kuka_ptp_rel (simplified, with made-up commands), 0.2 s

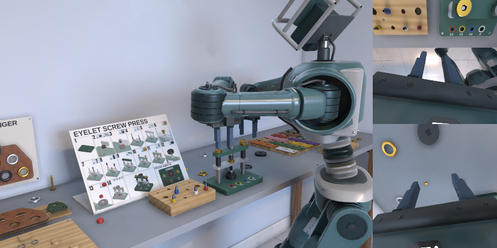R joints 110 93 -120 126 -97 84 -22, 311 -395 128, -1 -1 -100, -82 57 0, 69. L joints 92 30 -87 121 -86 92 -138, 343 67 203, 0 -1 -100, -75 -67 1, 35. Torso joints 431. Base. Camera 134 1192 540, 28 -93 -22, -96 -29 -3

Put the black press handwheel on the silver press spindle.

R: PTP_REL {A1 -2.15, A2 3.36, A3 -1.00, A4 -0.80, A5 -2.43, A6 -2.42, A7 -3.23}
L: PTP_REL {A1 -0.52, A2 9.89, A3 0.58, A4 4.38, A5 -0.25, A6 0.18, A7 0.26}
